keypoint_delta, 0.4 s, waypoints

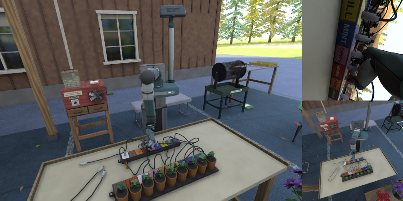R -81 665 803, -66 50 -57, 63 -6 -78, 0, tips 15 36 105, 18 57 108, 7 45 63. Base. Camera 712, -2 37 93, 100 5 0

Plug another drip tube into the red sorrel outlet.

R501515504501499497496500504t505521487i505478484m500500499 B500500500
